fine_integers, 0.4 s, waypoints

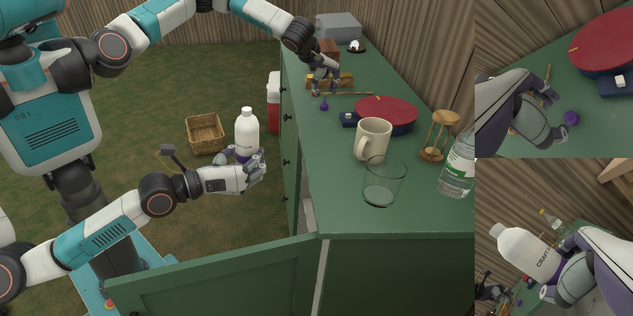R 455 297 915, -26 96 0, 96 26 0, 39, tips 15 17 122, 21 71 123, 4 70 123, -13 71 120, -28 67 108. L 356 724 866, 0 0 -100, -26 -97 0, 42, tips 15 -19 122, 24 -76 123, 7 -76 123, -8 -32 78, -18 -32 70. Camera 867 -84 1335, -61 50 -61, 68 73 -7
45547,29653,91540,-10081,-13215,-10138,3858,1507,1665,12195,2082,7075,12282,400,6971,12276,-1305,7082,11970,-2798,6708,10798,35569,72360,86604,-31108,4090,21,4206,1450,-1888,12164,2416,-7604,12337,658,-7583,12297,-840,-3156,7803,-1841,-3235,7030

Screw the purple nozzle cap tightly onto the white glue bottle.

45534,29660,91578,-10084,-13219,-10133,2377,1816,5010,11100,1996,5038,11784,452,6225,12047,-1280,6632,11880,-2700,6626,10781,35940,72626,82612,-31211,3970,-33,3723,1458,-2038,12206,2403,-7225,12329,658,-7328,12247,-940,-3156,7803,-1825,-3253,7079
